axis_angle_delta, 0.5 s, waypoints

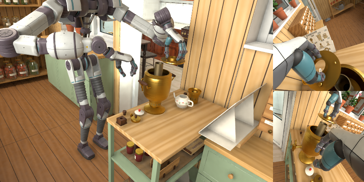R 563 -120 270, 4 28 -96, 66 71 24, 25, tips 22 35 154, 33 81 155, 9 81 155. L 733 97 376, 2 -6 -100, -99 -15 -1, 53, tips 21 -21 153, 34 -94 154, 8 -94 154. Base. Camera 1365 -955 708, -59 68 -43, 74 67 5

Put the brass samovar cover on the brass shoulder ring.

right position: 0.0 0.0 0.0; gripper: 2.5; thumb: 0.0 0.0 0.0; index: 0.0 0.1 -0.1; middle: 0.0 0.0 0.0
left position: -6.0 -5.5 -1.3; rotation: 0.22 0.94 -0.25 0.5; gripper: 3.8; thumb: 0.3 -3.6 -0.9; index: -0.2 1.9 -0.4; middle: 0.0 1.6 -0.4
base: 0.0 0.0 0.0
